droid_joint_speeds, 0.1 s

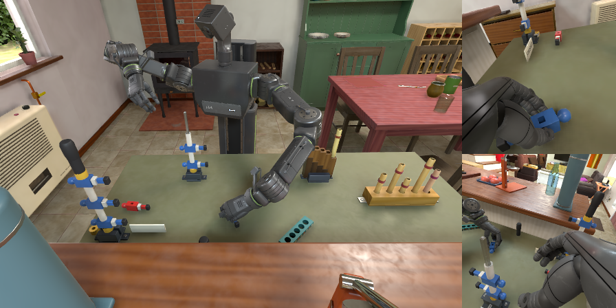R joints 140 58 -113 116 117 -52 49, 454 -118 304, -15 47 -87, 96 28 -1, 47, tips 13 9 105, 20 69 105, 6 69 105, -8 34 55, -18 33 50. L joints 84 43 -99 61 138 -59 -37, 593 202 21, -34 -33 -88, -69 72 0, 17, tips 12 -24 105, 20 -54 106, 5 -54 106, -8 -34 55, -18 -33 50. Torso joints 607. Base. Camera 1107 402 643, -77 -28 -58, -33 94 -3

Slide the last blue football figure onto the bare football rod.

[0.00, 0.00, 0.00, 0.00, 0.00, 0.00, 0.00, 0.42, 0.000, 0.000, 0.000, 0.000, 0.000, 0.000, 0.000, 0.000, 0.000, 0.000, 0.000, 0.000, 0.000, 0.000, 0.000, 0.00, 0.00, 0.00, 0.00, 0.00, 0.00, 0.00, 0.98, 0.000, -0.019, -0.005, -0.001, 0.017, -0.002, -0.002, 0.015, -0.006, 0.000, 0.000, 0.000, 0.000, 0.000, 0.000, 0.000, 0.000, 0.000, 0.00]
